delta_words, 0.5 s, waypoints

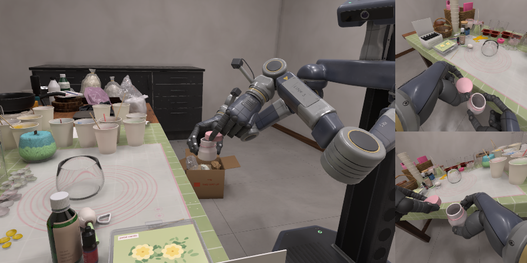R 35 277 741, 3 59 -81, -99 -7 -8, 47, tips 15 16 124, 24 78 125, 6 78 125, -10 43 56, -22 42 51. L 56 210 682, -55 81 18, 32 0 95, 25, tips 17 -19 124, 18 -74 125, 6 -45 63, -10 -43 56, -22 -42 51. Camera 321, 1 28 96, 100 -2 0

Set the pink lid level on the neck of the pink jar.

R right 37 down 5 away 9 ccw 10 close 15t503534491i498481496m500482494r500500500l500500500 L right 26 down 2 away 18 ccw 6 tipright 1 close 15t505465489i502533488r500500500l500500500
